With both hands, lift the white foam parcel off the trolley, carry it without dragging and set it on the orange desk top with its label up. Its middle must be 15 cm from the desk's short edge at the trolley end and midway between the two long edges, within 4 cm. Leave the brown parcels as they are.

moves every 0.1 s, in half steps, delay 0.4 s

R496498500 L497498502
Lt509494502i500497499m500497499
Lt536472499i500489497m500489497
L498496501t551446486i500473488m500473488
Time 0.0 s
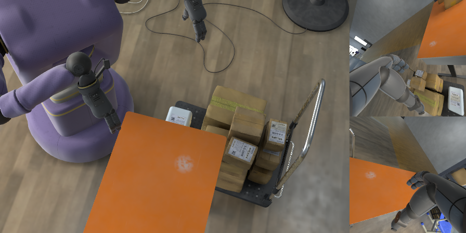C564 R452815403499600500554500416082t517489604i526592607m507592607e372800400 L520825495500600500447500585082t517511604i526408607m507408607e523828571

Lt541426469i500472486m500472486
Lt505423459i500477485m500477485
Lt485445468i500488490m500488490
Li500493493m500493493
Lt490492495i500495496m500495496
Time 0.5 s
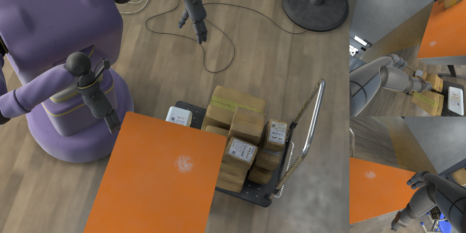C564 R451815403499600500554500416082t517489604i526592607m507592607e372800400 L520825495500600500447500585072t559479601i526391601m507391601e523828571

Lt494497500i500497497m500497497
Rt509506502i500503499m500503499 Lt498499500i500497497m500497497
Rt536528499i500511497m500511497 Lt498499500i500499498m500499498
Rt551554486i500527488m500527488 Li500499498m500499498
Rt541574469i500528486m500528486 Lt500500499i500500499m500500499
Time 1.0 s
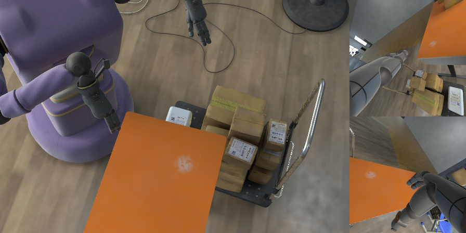C564 R451815403499600500554500416082t517489604i526592607m507592607e372800400 L520825495500600500447500585025t554413564i526372587m507372587e523828571

Rt505577459i500523485m500523485 Lt499500500
Rt485555467i500512490m500512490
Rt480529483i500507493m500507493
Rt488511494i500504496m500504496 Li500500501m500500501
Rt495504497i500503497m500503497
